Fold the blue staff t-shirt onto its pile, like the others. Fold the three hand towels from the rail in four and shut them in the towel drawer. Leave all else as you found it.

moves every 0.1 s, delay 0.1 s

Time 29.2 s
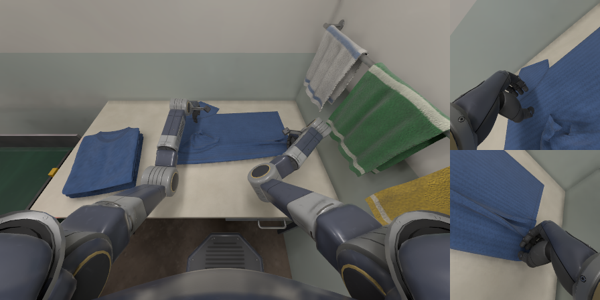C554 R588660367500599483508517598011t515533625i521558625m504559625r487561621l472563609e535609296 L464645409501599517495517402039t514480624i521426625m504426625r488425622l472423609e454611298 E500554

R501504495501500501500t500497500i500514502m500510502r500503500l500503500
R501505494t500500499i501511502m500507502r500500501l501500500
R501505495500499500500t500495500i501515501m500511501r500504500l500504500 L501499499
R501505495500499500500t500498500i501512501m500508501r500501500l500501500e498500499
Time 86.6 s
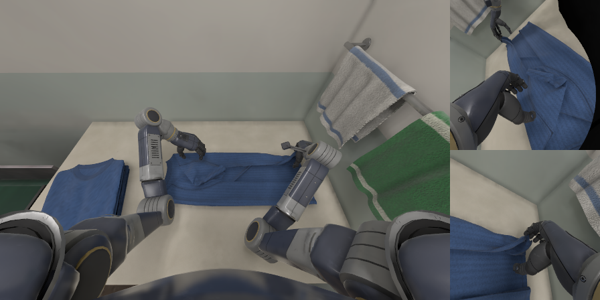C554 R582645342501600503538496593077t515503624i521595625m504595625r487591622l473589609e530628261 L467642342500600500400500505058t515490624i521416625m504416625r487416621l473413609e448624282 E500554

R487501510498505500500t500495500i499504500m500504500r500504500l499506498 L503502513501513500500
R487501511498505500500t500495500i499505500m500505500r500505500l499507497 L503502510501509500500t500501500r500499500
R487501511499506501500t500496500i499504500r500504500l499506497 L502502506500506500500
R489501509499505501500 L501500503500504500500
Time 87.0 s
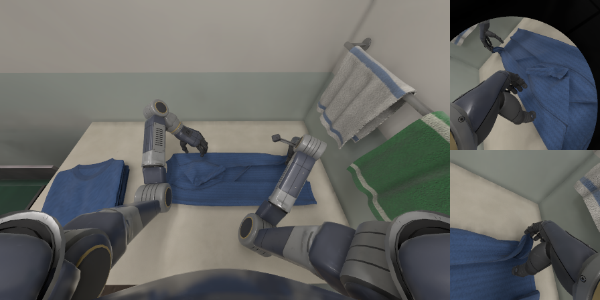C554 R576645347500600501546499589089t515497624i521601625m504601625r487597622l473595607e526625264 L468643348500600500403500523059t515490624i521416625m504416625r487415621l473413609e447619288 E500554

R493500505500503500500i499500500m500500501 L501499501
R498499501500501500500i500499500m500498501
Ri500498500
Ri500498500m501497500
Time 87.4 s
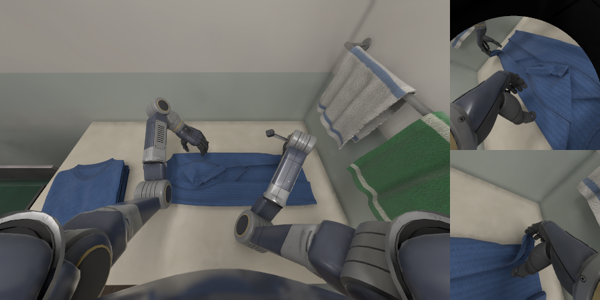C554 R573645349500600500549500587091t515495624i521601625m504601626r487598622l473595607e524624265 L469643349500600500403500525059t515490624i521416625m504416625r487415621l473413609e448619289 E500554

R500500499i500498500 L500500499
Rm501498500 B493502500
Rm500498500 B479507500
B465511500
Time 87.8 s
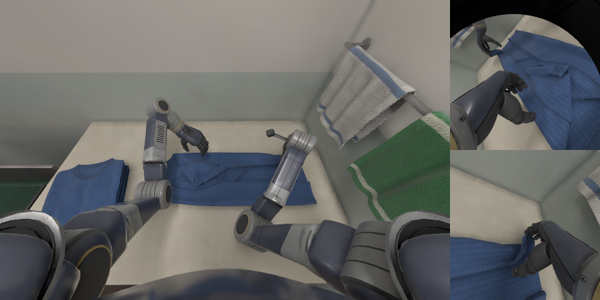C555 R573646348500600499549501587088t515495624i521599625m504599626r487598622l473595607e523624261 L468644348500600499403500525059t515490624i521416625m504416625r487415621l473413609e446619285 E500554

Ri499500500 B457514500
B458514500
B467511500
B482505500
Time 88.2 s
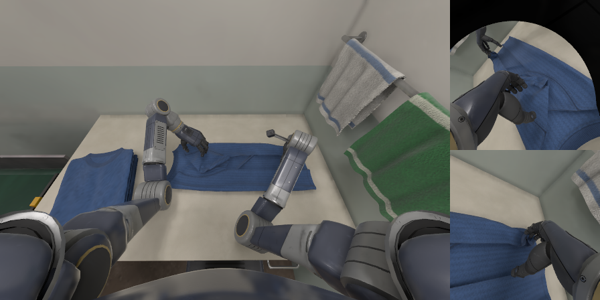C554 R574645350500600501549499587088t515495624i521598625m504598625r487598622l473595607e525624266 L469643349500600501403500525059t515490624i521416625m504416625r487415621l473413609e448619290 E500554

hold
hold
hold
hold
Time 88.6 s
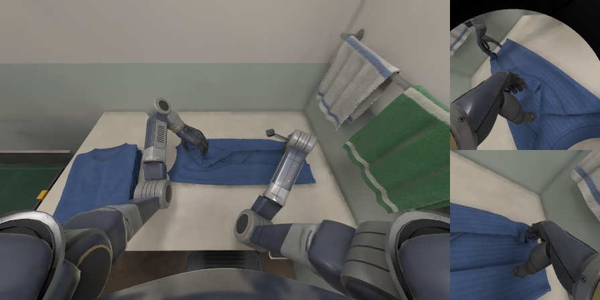C554 R573646350500600500549500587088t515495624i521598625m504598625r487598622l473595607e524624265 L468644349500600500403500525059t515490624i521416625m504416625r487415621l473413609e447619289 E500554

Rm501500499
hold
hold
Ri500499500
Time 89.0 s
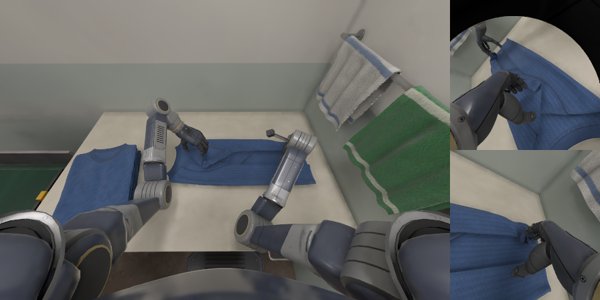C554 R573645349500600500549500587088t515495624i521598625m504598625r487598622l473595607e525624266 L469643349500600500403500525059t515490624i521416625m504416625r487415621l473413609e448619289 E500554

hold
Rm500500501
Ri500501500
hold
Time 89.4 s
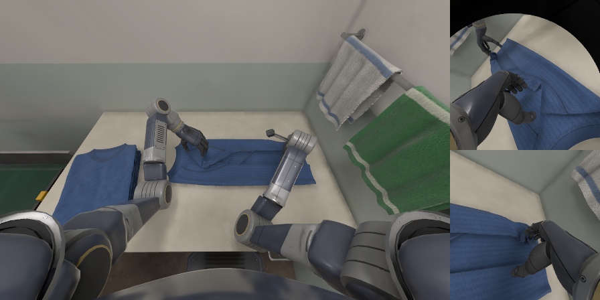C554 R573645349500600500549500587088t515495624i521598625m504598625r487598622l473595607e524624265 L468643349500600500403500525059t515490624i521416625m504416625r487415621l473413609e447619289 E500554

hold
hold
hold
hold
hold
